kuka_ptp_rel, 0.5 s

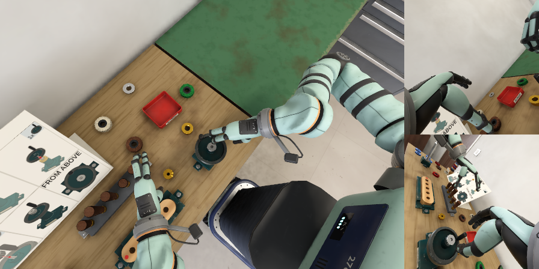R joints 61 47 -40 137 79 -100 78, 414 -42 202, 16 13 -98, 75 63 21, 46, tips 13 10 104, 18 68 105, 3 69 105. L joints 45 72 -36 133 44 -49 77, 499 141 212, 42 -39 -82, -78 32 -54, 81, tips 13 10 103, 18 -89 104, 3 -90 105. Torso joints 234. Base. Camera 399 123 710, 13 -26 -96, -77 -64 6

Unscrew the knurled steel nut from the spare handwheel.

R: PTP_REL {A1 -0.21, A2 -0.64, A3 0.41, A4 -5.65, A5 5.19, A6 5.65, A7 -14.44}
R: GRIP(32.6)
R: SET_thumb({thumb_x -0.1, thumb_y 7.2, thumb_z -0.5})
R: SET_index({index_x 0.1, index_y -3.9, index_z -0.5})
R: SET_middle({middle_x 0.0, middle_y -2.6, middle_z -0.9})
L: PTP_REL {A1 0.02, A2 -0.02, A3 -0.03, A4 -0.05, A5 0.01, A6 0.03, A7 -0.03}
